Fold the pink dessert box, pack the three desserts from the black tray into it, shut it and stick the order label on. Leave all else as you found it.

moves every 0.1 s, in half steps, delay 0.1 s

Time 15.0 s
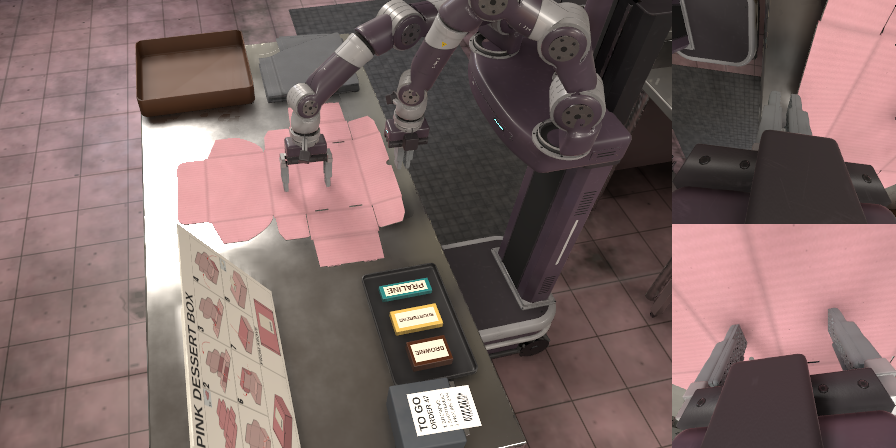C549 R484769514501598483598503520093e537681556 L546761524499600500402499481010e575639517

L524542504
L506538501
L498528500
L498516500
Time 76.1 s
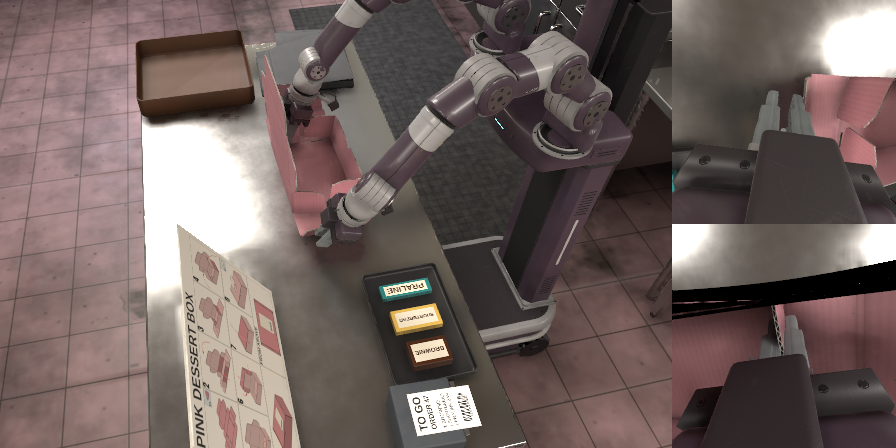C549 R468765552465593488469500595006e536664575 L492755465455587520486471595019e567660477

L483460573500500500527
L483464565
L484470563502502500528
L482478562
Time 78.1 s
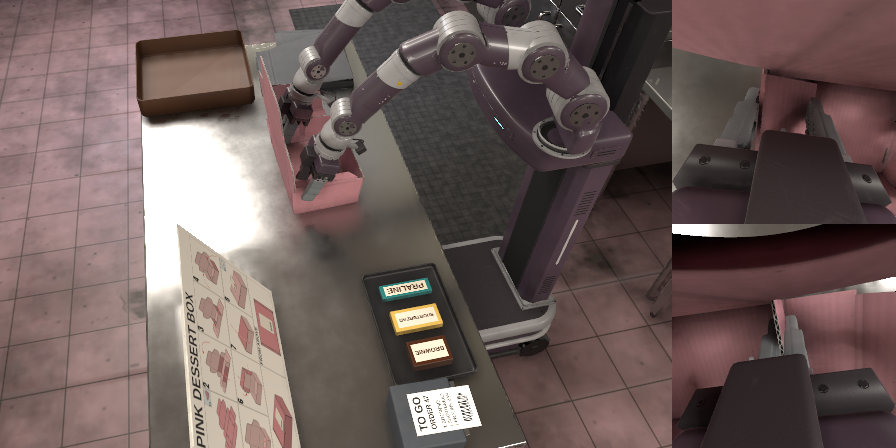C549 R468765552464592488469500595006e536664575 L483757500459591499476491597049e559658503

L507530489494498497490
L508536485494498495490
R502502502502500498500 L511544475488496495490
L512554461480492496490
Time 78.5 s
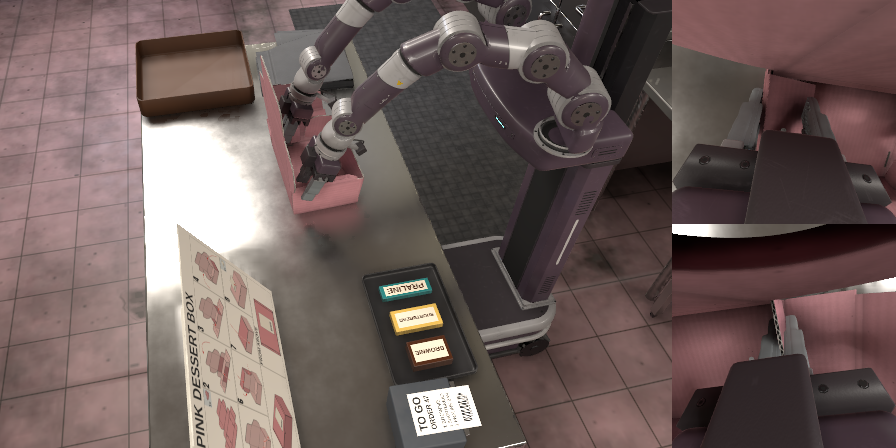C549 R468765552464592488469500595006e536664575 L483758500459591497475492597045e558658502

L513560455476492496490
L512564459481492494490
R495502493500500500500 L495504493502500498490
L494502497502502496490
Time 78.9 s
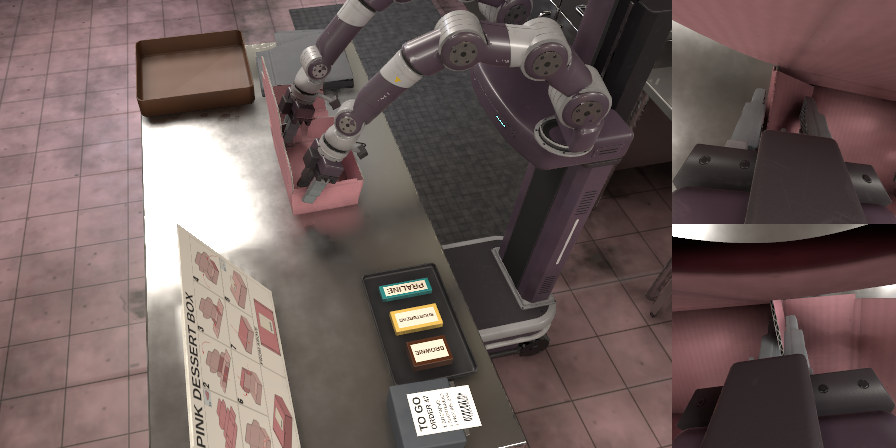C549 R469765552465593487466501594006e536664575 L483758498455589493474494596041e559658503

L492504495496500496490
L502504496492498495490
R504502502
L502504498492500495510
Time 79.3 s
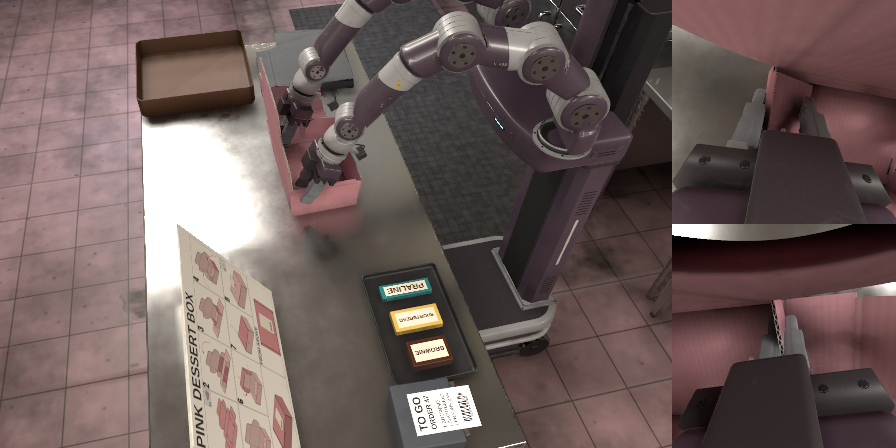C549 R467765551464592487467501594006e536664575 L482758497455589495474492596039e559658502

L502504498493502493507
R504502502502500500514 L502508498493504489503
L500506498497506490500
R504494500500502500500 L500504500499506490500
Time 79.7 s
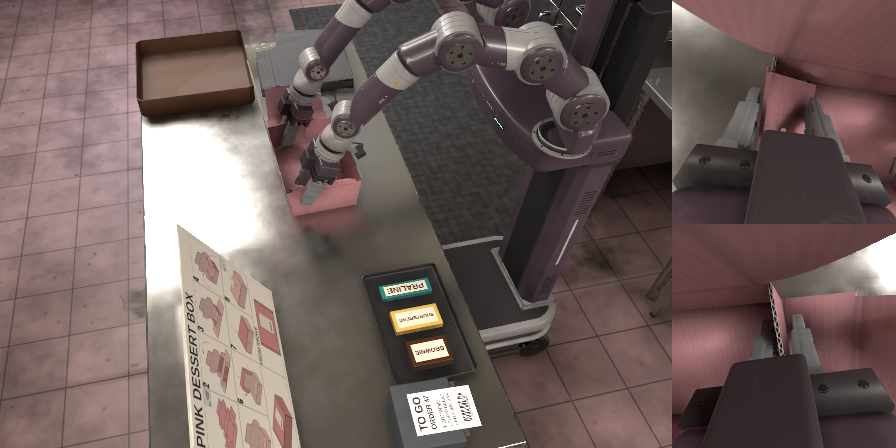C549 R468766551464593487467500594020e536664575 L482759498458591494476495597051e558658503

R514470503500504496500 L502502498499504494500
R525444507501508494505 L502502498498502498497
R533426507499510494500 L504500498498502500496
R535428508503502492512 L504500498500500500509
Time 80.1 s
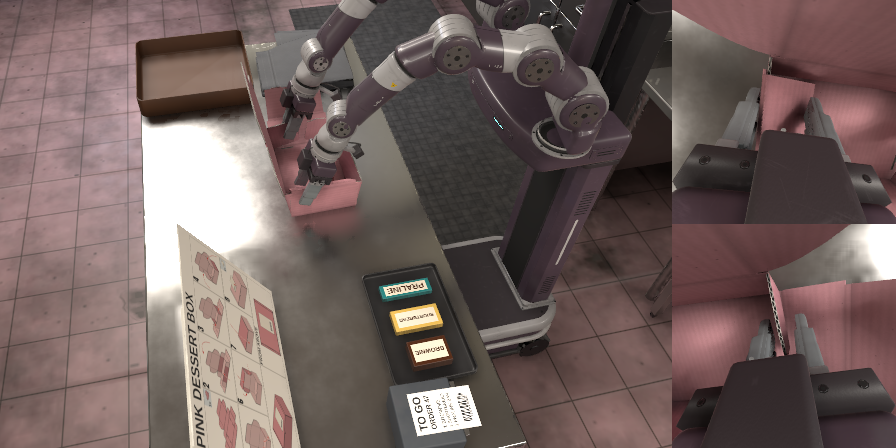C549 R471758552466593489471501596025e539658575 L482759498462592496478496598049e557659502

R528444505513468493500
R518466504525434494514
R512484503531414495500
R510490503533404495511
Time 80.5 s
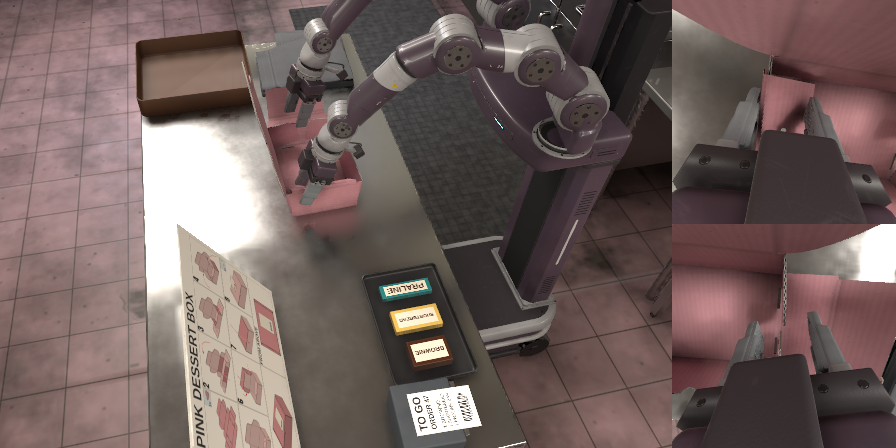C549 R476748554474596491437490577051e543649576 L482759498462592496478495597051e557659502

R508494503531398495500
R506496503527400491506
R504500500524400484500
R504508500522404482500
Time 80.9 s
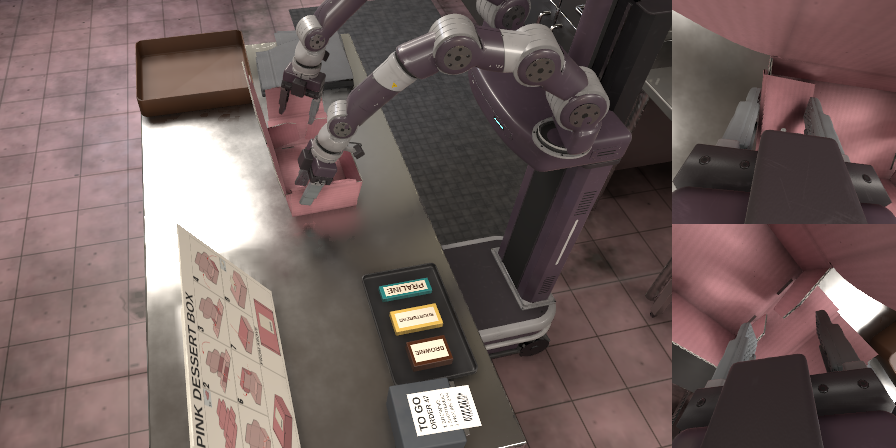C549 R477747554483598495403485520068e542651576 L482759498462592496478495598051e557659502

R502516502513432487500
R502518502507462493496
R502516500504484496500
R502514500502496500494
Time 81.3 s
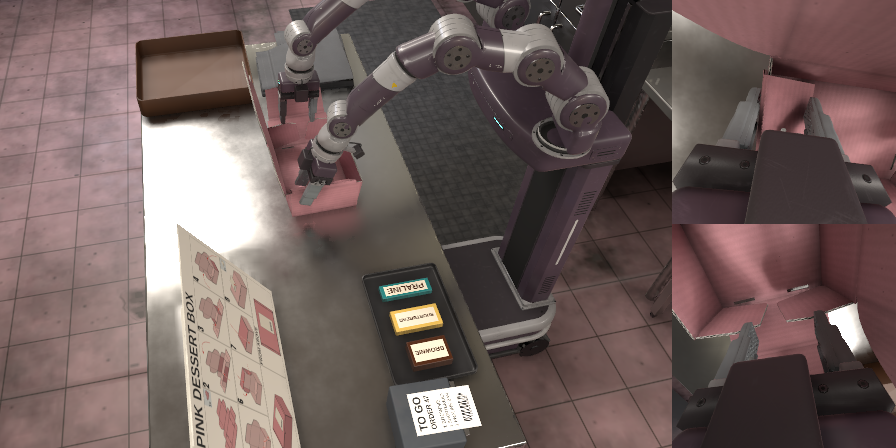C549 R477751554493600499403493476064e538657575 L482759498462592496478495598051e557659502

R502514500
R502516500500502500494
R502520500
R502520500500500498495
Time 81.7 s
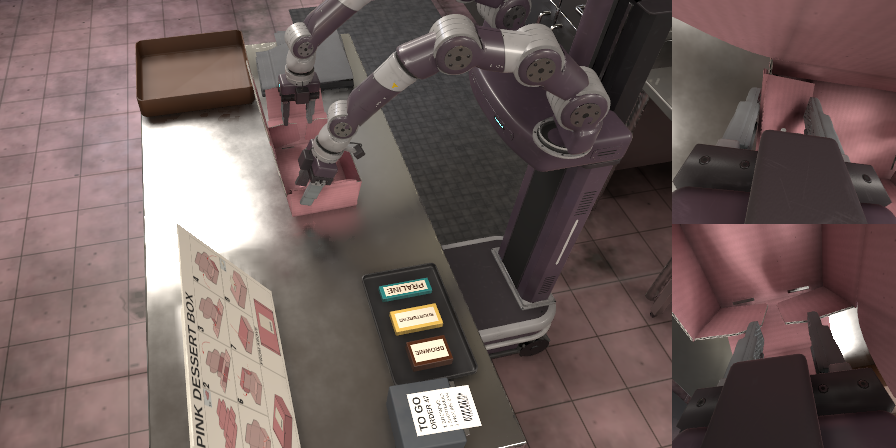C549 R477751554492600499403492475051e538658574 L482759498462592496478495598051e557659502

R502520500
R502518500
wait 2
R502502498500502496500
R503488494500502496505
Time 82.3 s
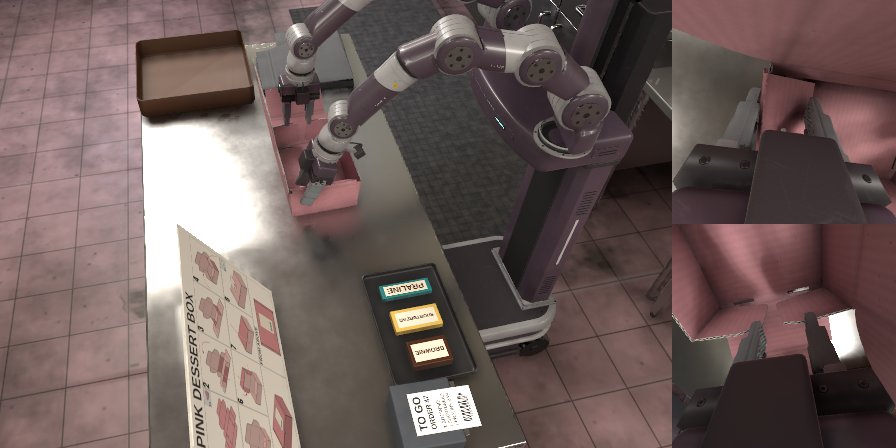C549 R477752554492600499404492475046e538659574 L482759498462592496478496598051e557660502

R504480496500502496500
R510480499500500496540
R512486501500500498539
R510496501500500498500
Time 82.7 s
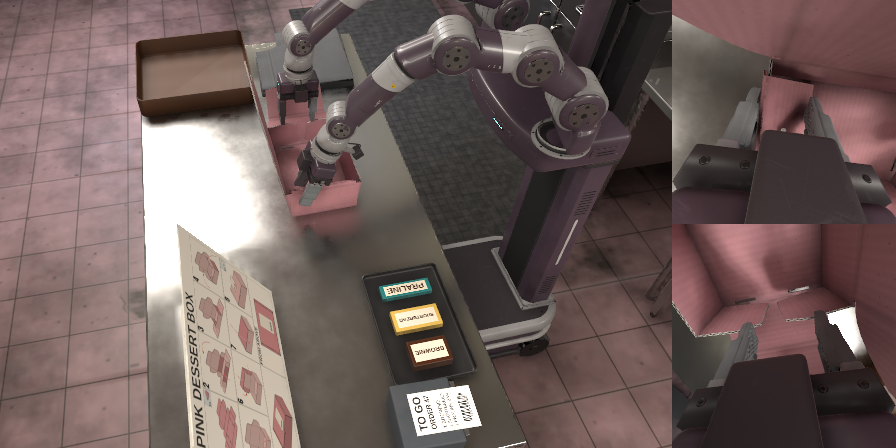C549 R478749553495600499403495475090e538657574 L482759498462592496478495598051e557659502

R506506503
R502512502502500498500
R502514500
R502512500
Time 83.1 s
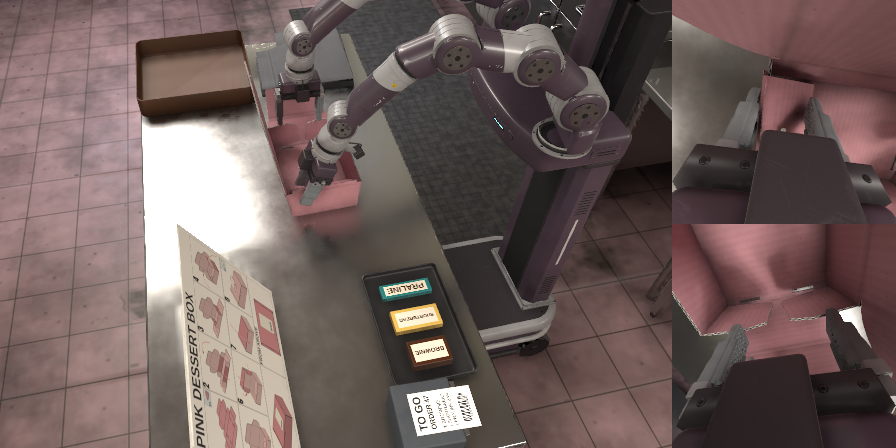C549 R478750554496600500403496475089e538658574 L482759498462592496478496598051e557659502

R504512500
R506512501498500500493
R504512500
R504510502500500500491
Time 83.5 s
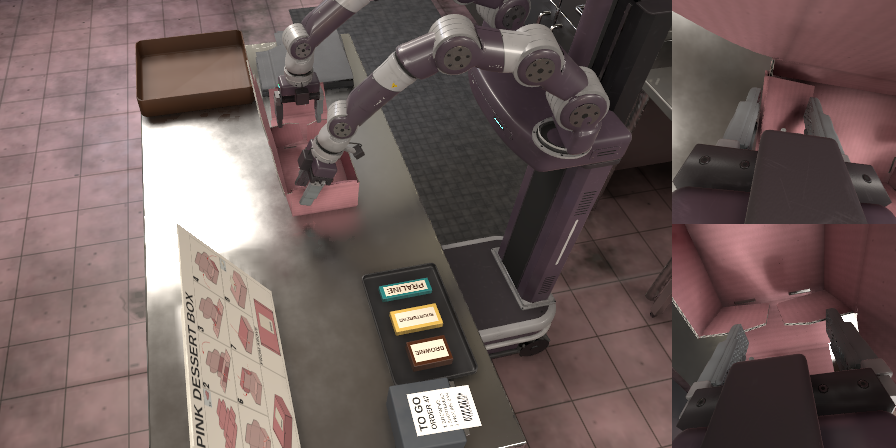C549 R478751554497600499403496475082e537659574 L482759498462592496478495598051e557659502

R504512502
R504512502500500498493
R504514500
R504512500502502498494
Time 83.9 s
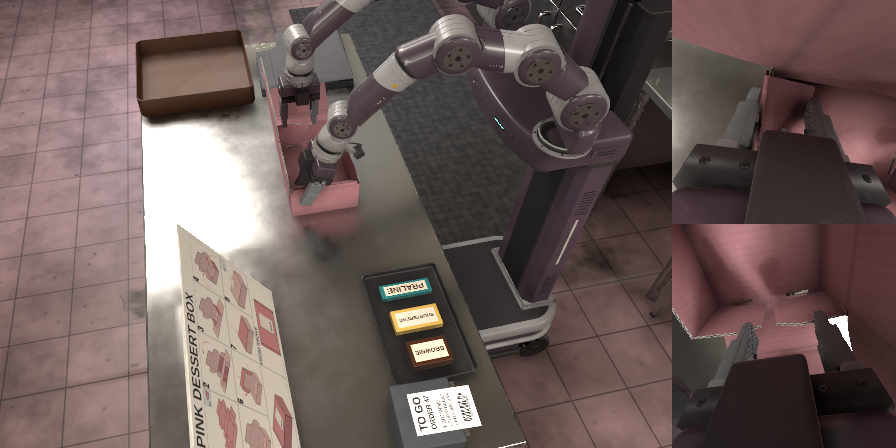C549 R478752554496600499403496475065e537659574 L482759498462592496478495598051e557659502

R504514500
R504512502500500498500
hold
hold
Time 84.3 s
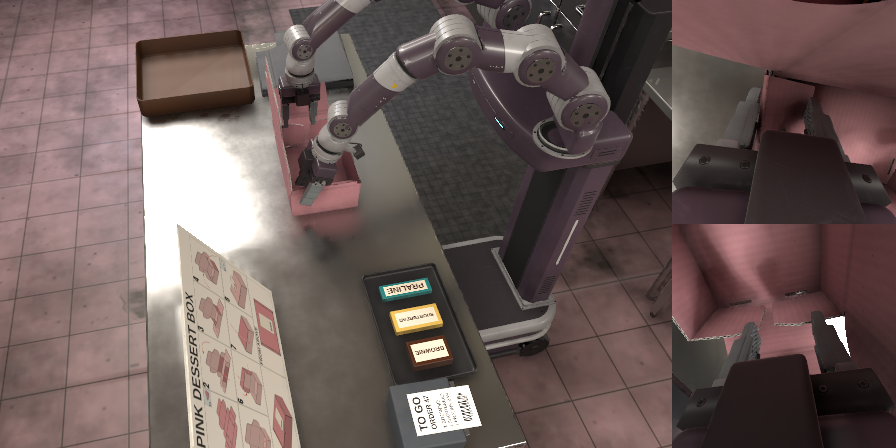C549 R478752554495600499403495476059e537659574 L482759498462592496478496598051e557659502

R504500500500504496500
R506488501500508496500
R510484501
R518486502502502498515
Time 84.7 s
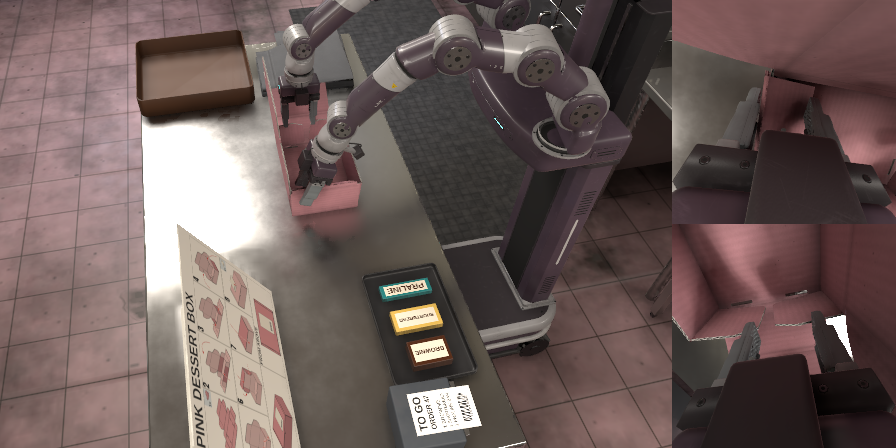C549 R478751554497600499402497479059e538658574 L482759498462592496478496598051e557659502

R526492505
R528498505500500498500
R520506504
R508512501
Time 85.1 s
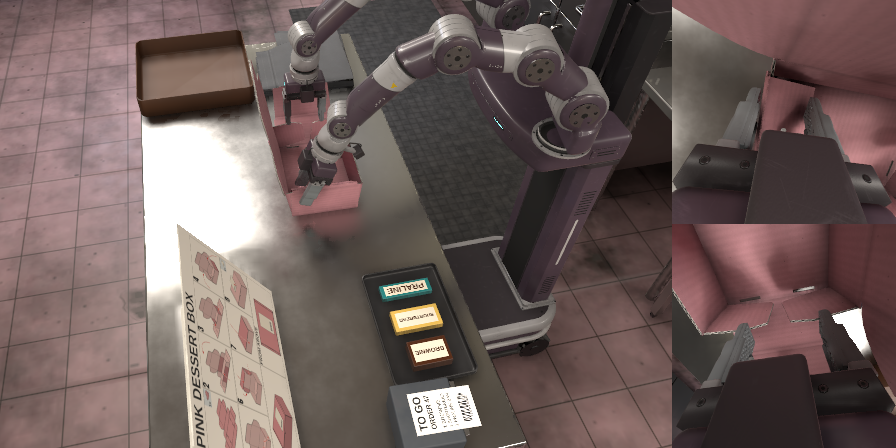C549 R483750554498600500402498479074e540655574 L482759498462592496478496598051e557659502

R502512500
R502512500500500500494
R502516500
R502516500500500498494
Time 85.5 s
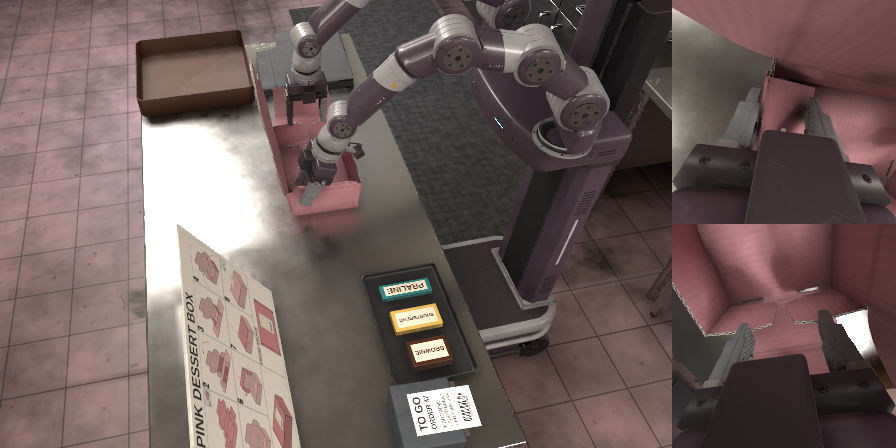C549 R483751554497600500402497479067e539655574 L482759498462592496478496598051e557659502

R502518500
R500518502
hold
hold
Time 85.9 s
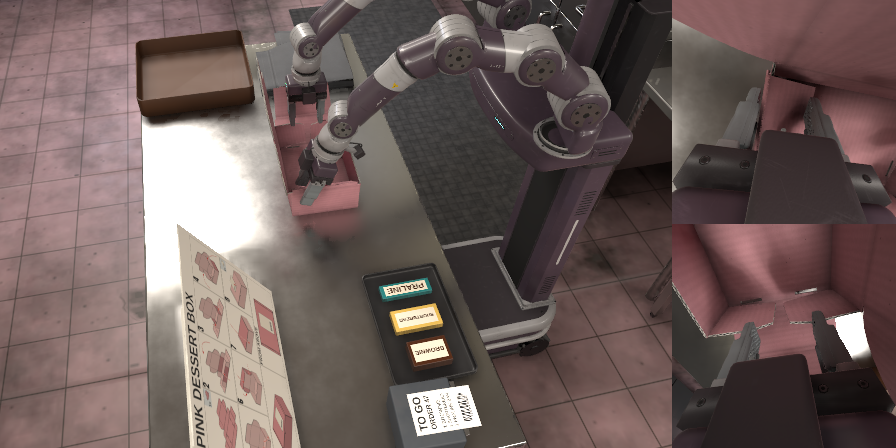C549 R483751554497600500402497479060e539656574 L482759498461592496478496598051e557660502

R500518500500500498495
hold
R502516502502500498495
R502516502
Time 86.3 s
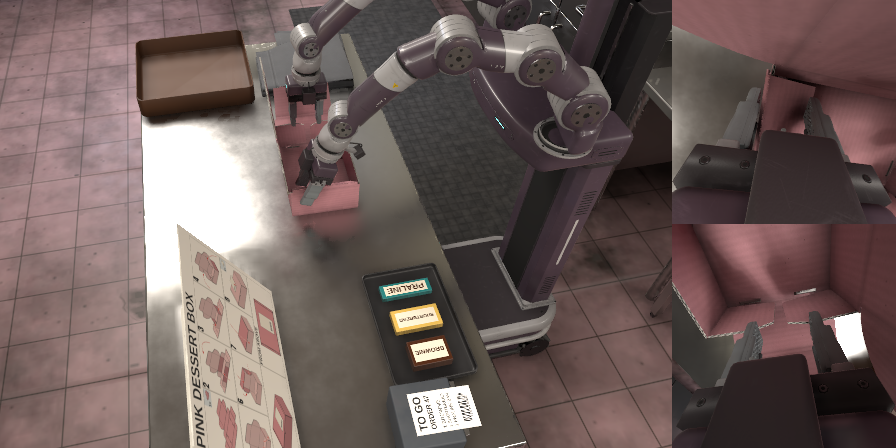C549 R483752554497600500402497479048e539656574 L482759498462592496478496598051e557660502

hold
hold
L506506501498508500500
L510512499496512500497
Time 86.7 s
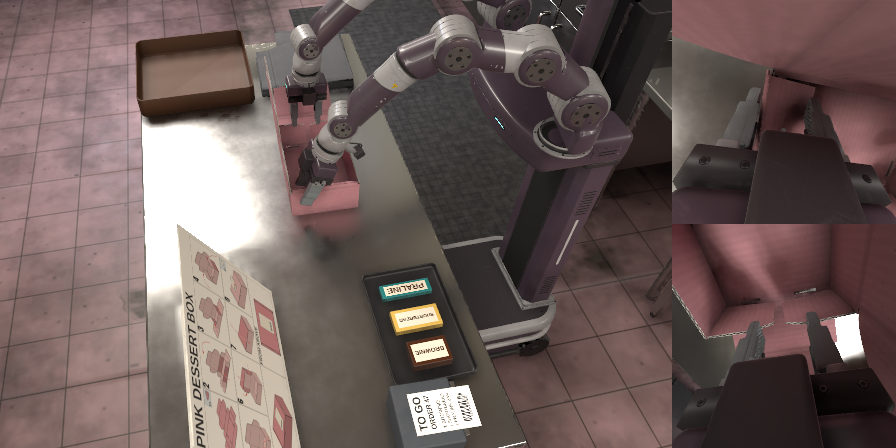C549 R483752554497600500402497479049e539656574 L482759498462592496478496598051e557660502

L508516497
L505516494498502498497
L503514492496500498500
L503512488494498499497
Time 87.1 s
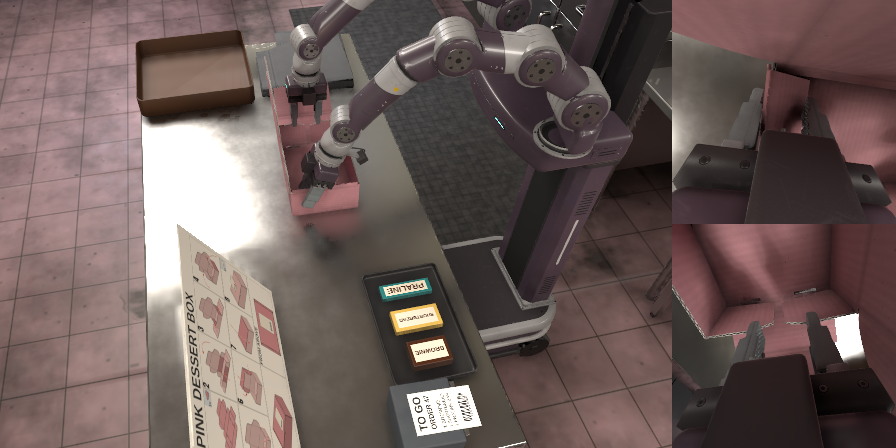C549 R483752554497600500402497479049e539656574 L484762497462592496484497599045e557661502

L502514478488496503500
L501516470481494504497
L500516476486494503500
L501516486490496501497
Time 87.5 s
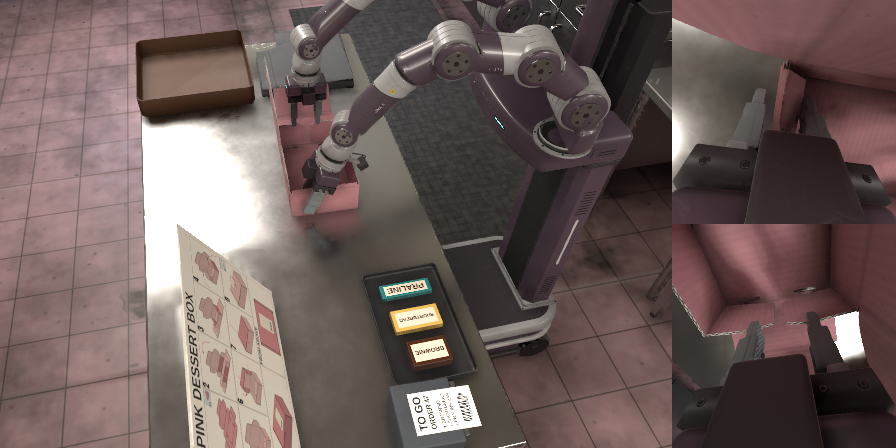C549 R482752554497600500402497479049e539656574 L484765493461591488481505598040e556663502

L501512492
L503506494498498500497
hold
L501502494498500500497
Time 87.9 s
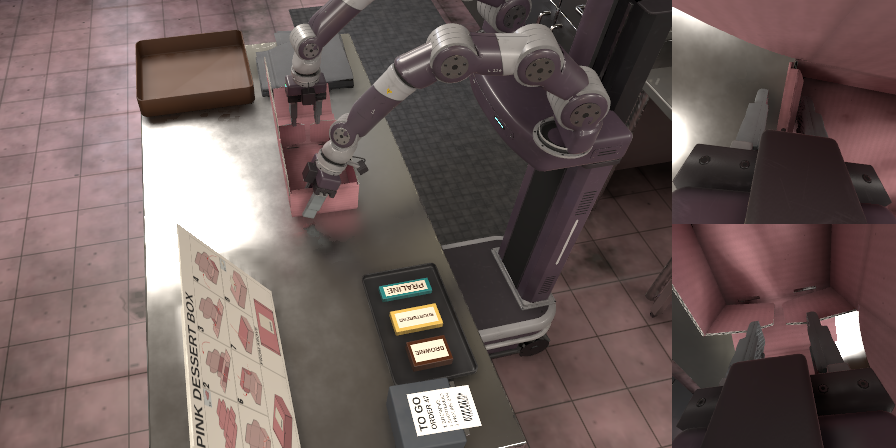C549 R482752554496600500402497479049e539656574 L484767492461591484480508598035e556665503

hold
L500502496498500500497
hold
L500502496500500500497
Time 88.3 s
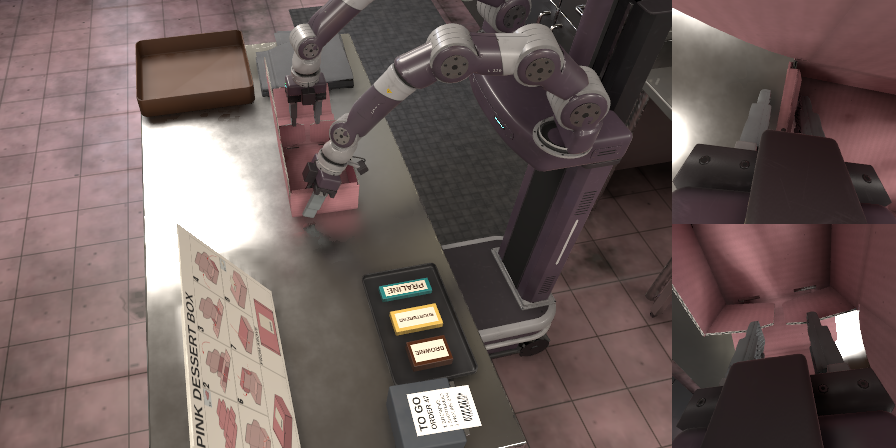C549 R482752554497600500402497479049e539656574 L484767492461591484479509597030e556665503

hold
L501500494498500500497
hold
L501500494500500500497
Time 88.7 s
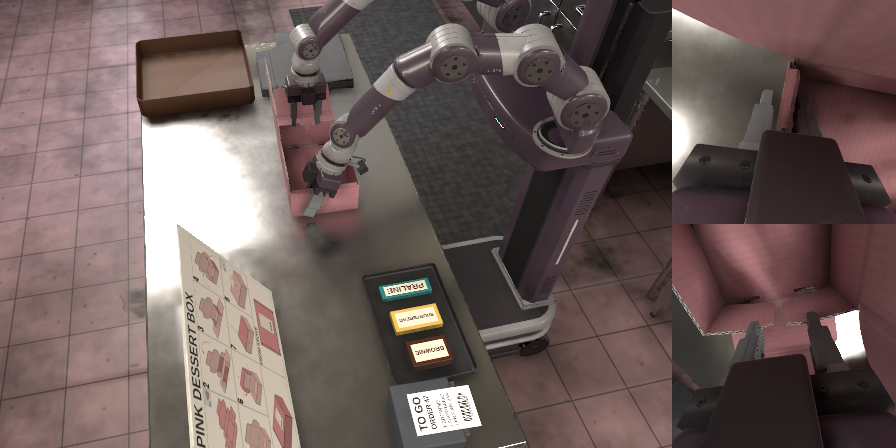C549 R482752554497600500402497479049e539656574 L484767492461591484480509598025e556665503

hold
hold
hold
hold
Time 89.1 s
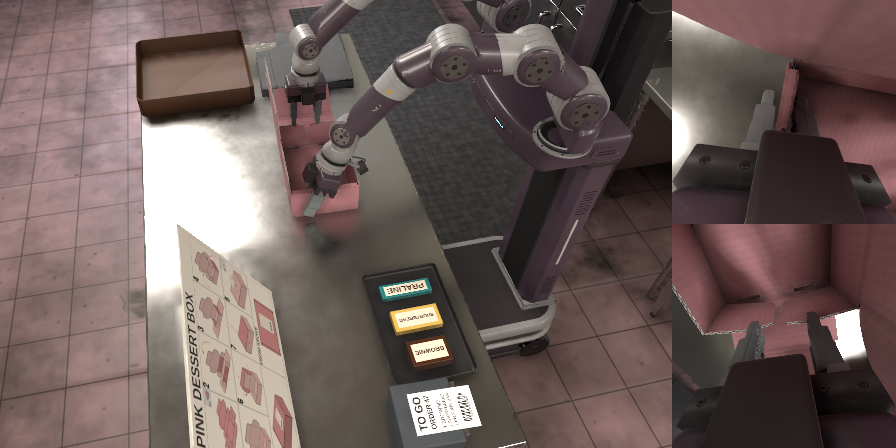C549 R482752554497600500402497479050e539656574 L484767492461591484480508598023e556665503

L501500492498500500497
L499498488498500500496
hold
L499500492
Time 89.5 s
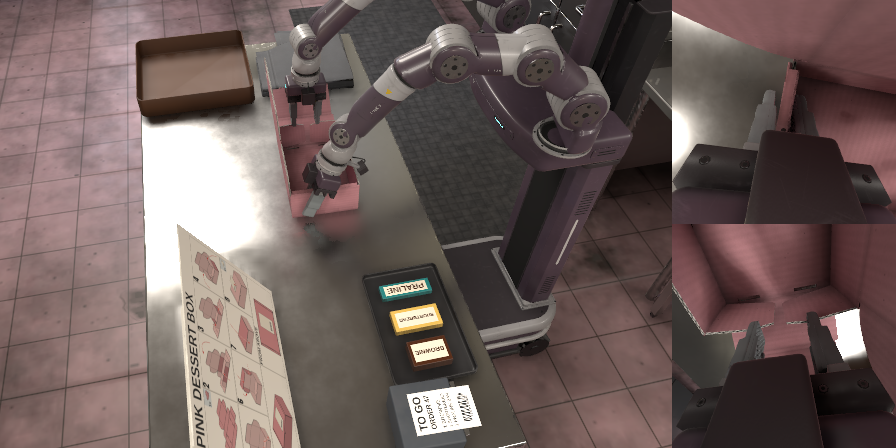C549 R482752554497600500402497479049e539656574 L484767492461591484480509598020e556665502

R506512503500500498500 L501500494500500502497
L501500494500500502496
L501504494
L501510494
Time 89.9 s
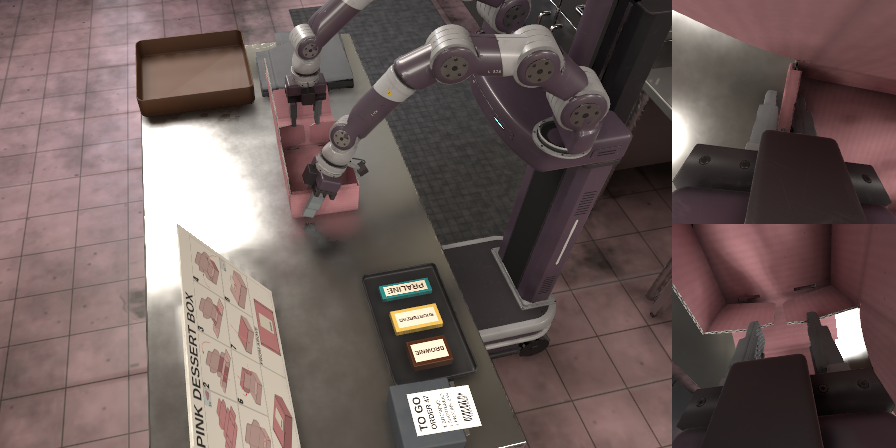C549 R482752554497600499402497479050e539656574 L484767491461591485480508598017e556664502

L501514494
L501520494
L501524494
L501528494
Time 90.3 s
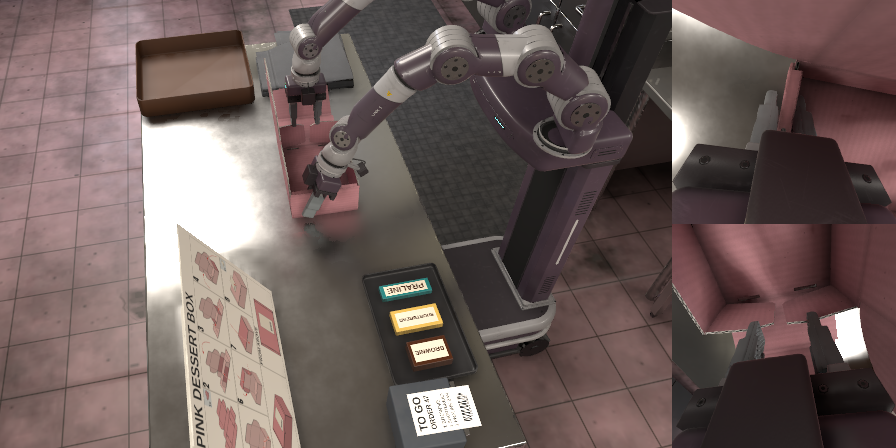C549 R482752554496600499402496479050e539657574 L484767491461591485479508598017e556665502

L501532494
L501534494498500500500
hold
L498532496
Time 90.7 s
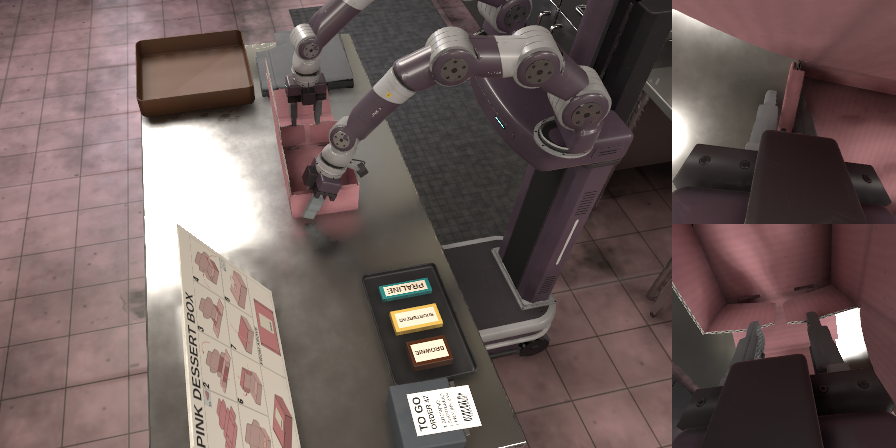C549 R482752554497600499402496479049e539657574 L484768491462591484478508597018e555666502

hold
L499528494498502504505
L499518494
L498508496498502504515
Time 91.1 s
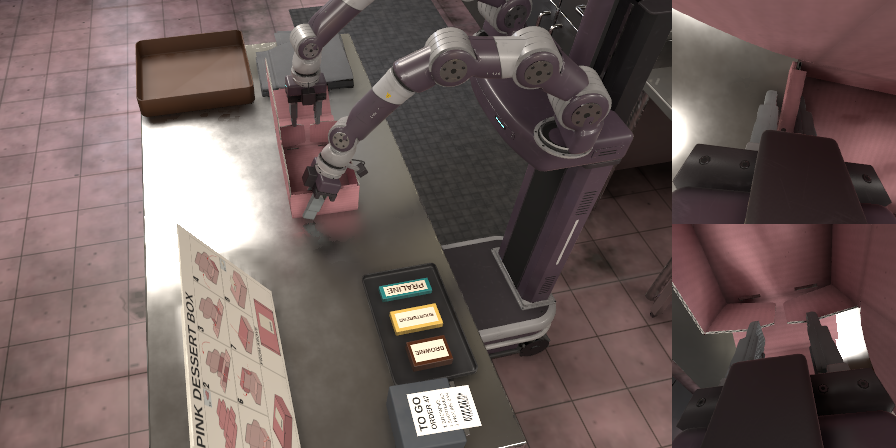C549 R482752554497600500402497479049e539657574 L485769491463591484478508597022e555666502

L498496496
L496486498
L496486498
hold
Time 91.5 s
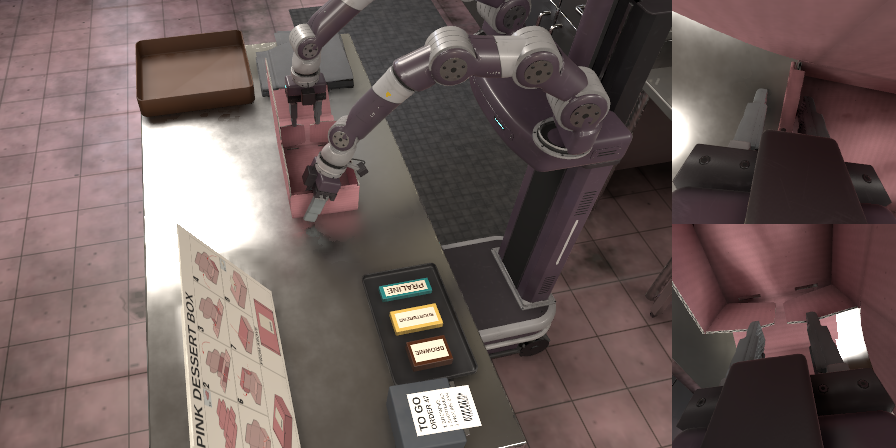C549 R482752554497600500402497479049e539657574 L485768491463591484479509597038e556665502

hold
hold
hold
hold
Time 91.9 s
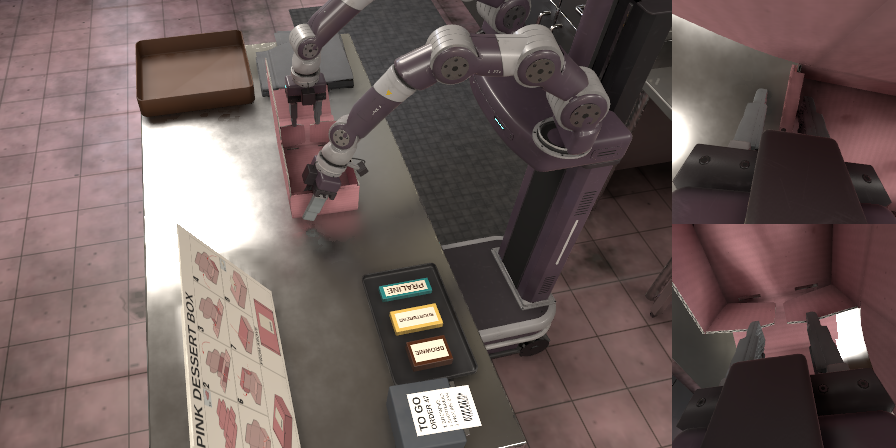C549 R482752554497600500402497479049e539656574 L484767490461591483479509597038e556664502

hold
L500500502
hold
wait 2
R494486495497508510497 L502498500504502500497
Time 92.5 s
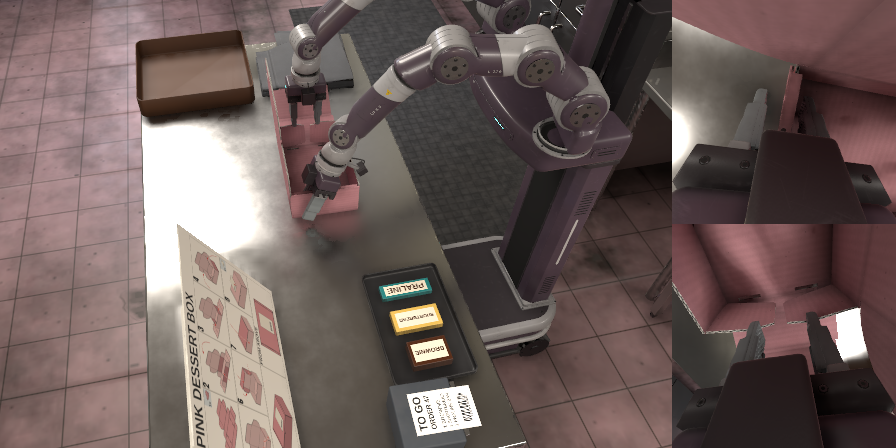C549 R482752554497600500402497479049e539656574 L484767491461591484479509597038e556665502

R487462493492522519500 L500498502506504501500
R480452502482552518497 L500498502506504501497
R480458518471582511500 L504498502506502501500
R479470528465596505497 L504498502504500500497
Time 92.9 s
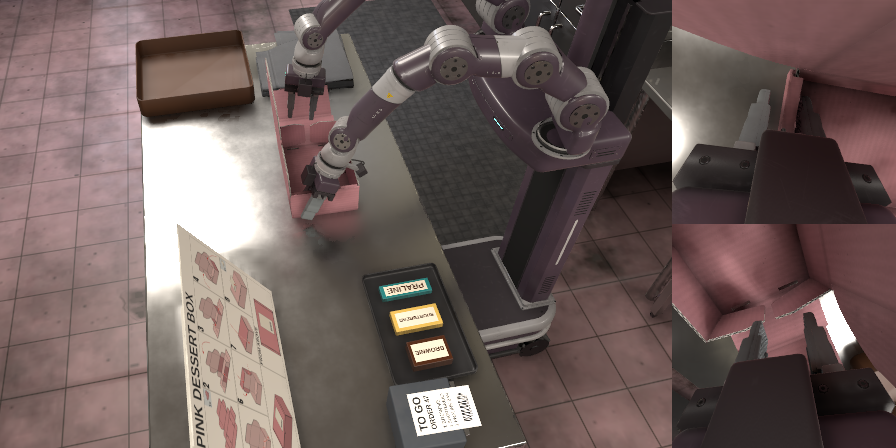C549 R478744555485598491402486516043e543649578 L483767491460591488481504598031e556664501

R479474532464598502500 L502500502
R477476532464598502497 L502500502500500500497
R476474534464598500500
R477476546464590498497 L502498500500500502497
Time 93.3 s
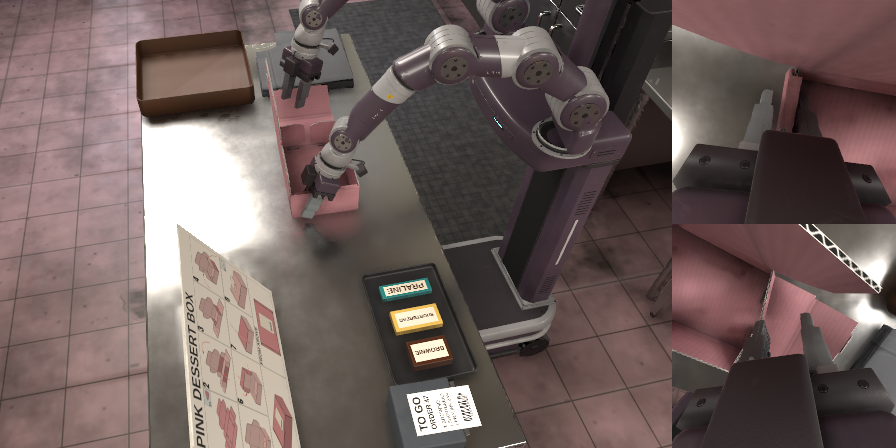C549 R474740561475595481432497573037e544645583 L483767491461591489481504598025e556664501

R476480562464582498500
R477492586470548497497 L502500500500500500497
R479504604476514498500
R485526587480496498497 L502498500498500500497
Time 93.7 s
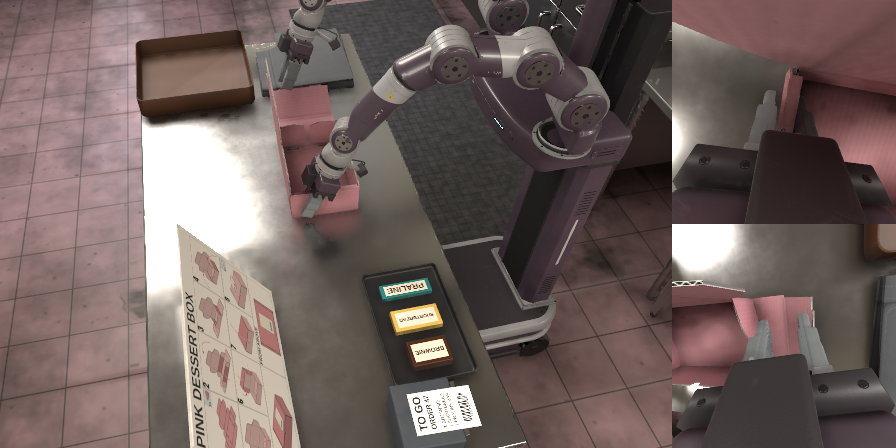C549 R467737579467590471473520594031e544645597 L483767491460591489481504598019e556664501

R490542559484492498500 L502498500
R497532528490494499497 L502498500500500500497
hold
R504498496500500500497
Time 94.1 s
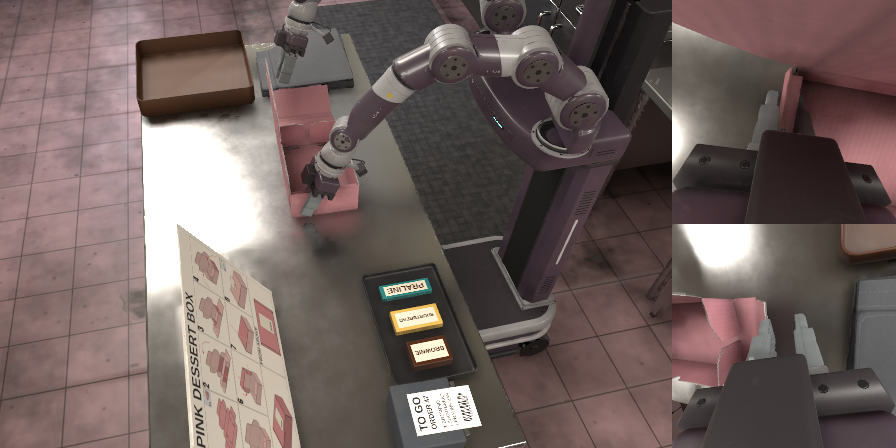C549 R465744587470588462470529591025e540652604 L483767492460591489481504598015e556663501

L504500496500500500497
R502498498502500500497
hold
R502498500500500502497
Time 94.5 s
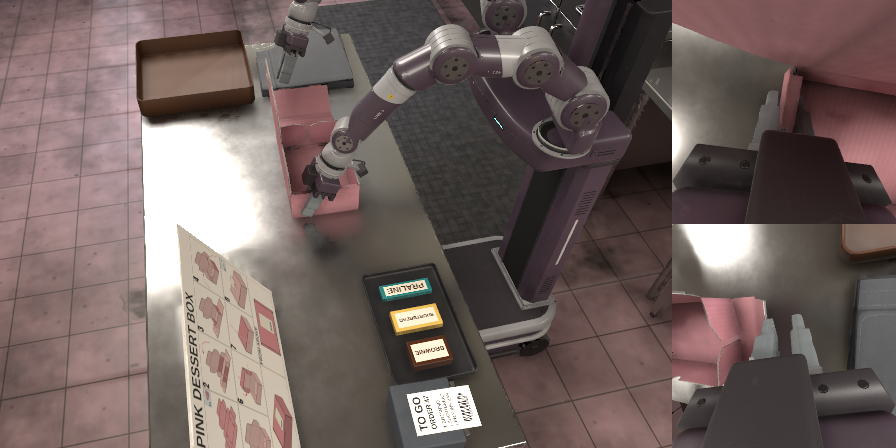C549 R466743587470588463470528591019e540652603 L484767491460591489481503598014e556663500

hold
R502498498500500500500
R502498498
hold
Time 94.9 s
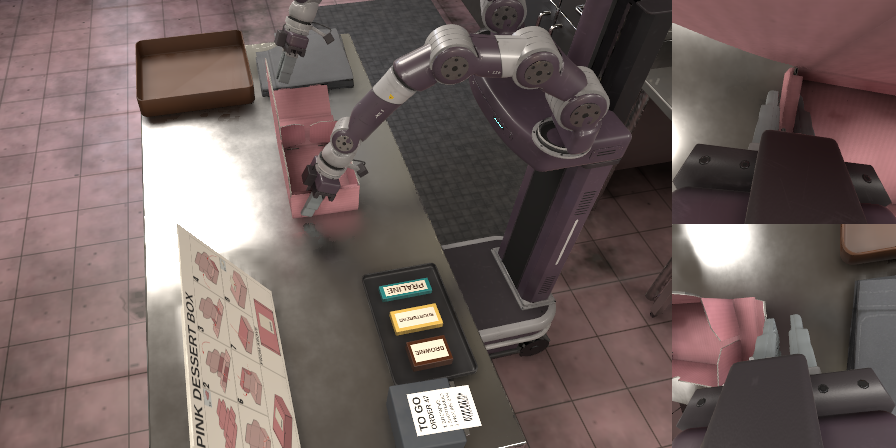C549 R465743587469588463470528591016e540651603 L484767491460591490481503598014e556663500

hold
R502498500500500500497
R502498500500500500497
L504498496
hold
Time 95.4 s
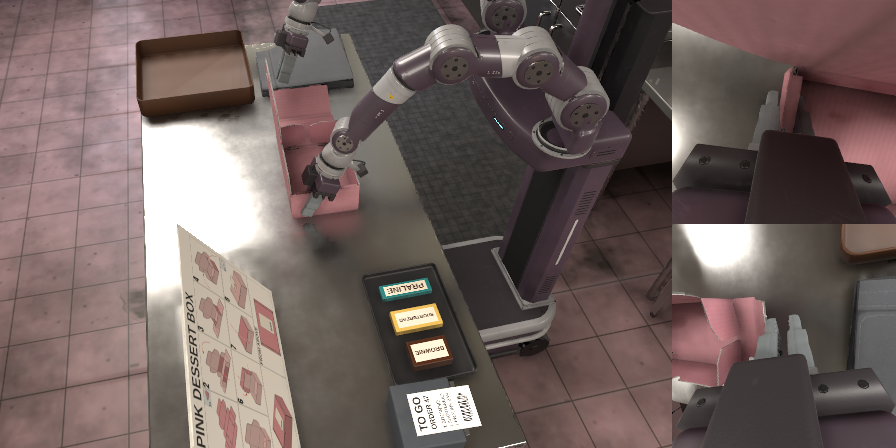C549 R465743587470588463470528591013e540652603 L484767491460591490481503598014e556663500

R504498498
hold
hold
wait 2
R498522498
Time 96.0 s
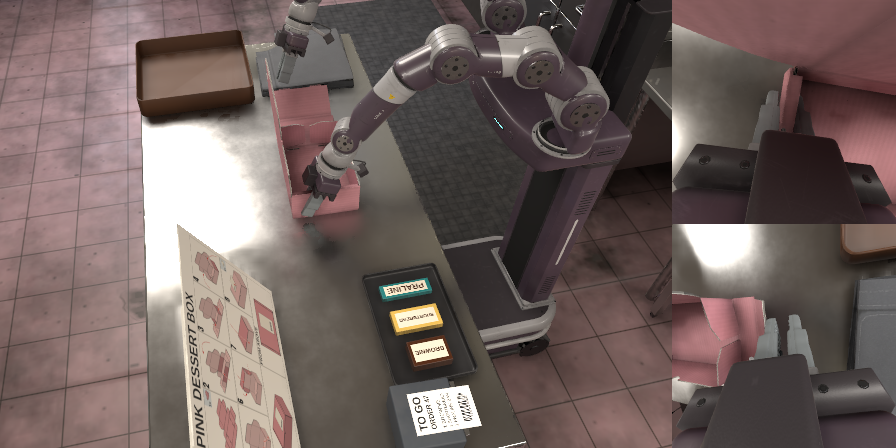C549 R466743587470588463470528591013e540652603 L484767491460591490481503598014e556663500

R497542494500500500503
R503528468
R510498443500500502512
R513480427
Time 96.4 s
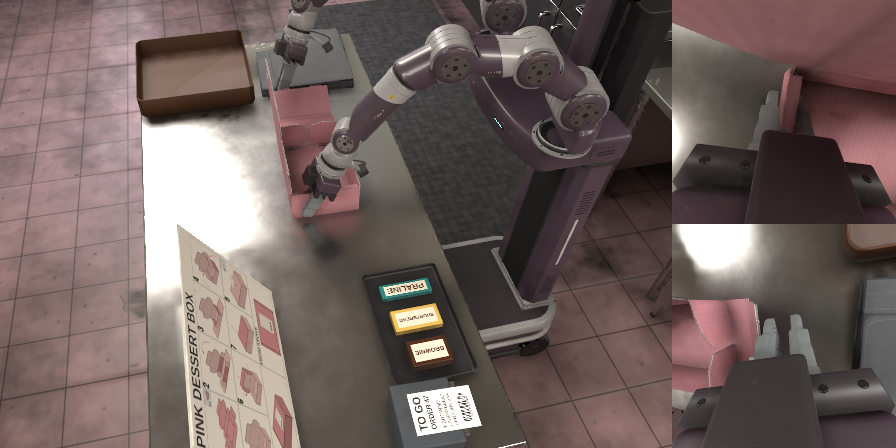C549 R465749582470588463470528591026e538654600 L484767491460591490481503598014e556663500

R516480423500500500526 L502498498
R513482431
R508490437500498500523
R508494439
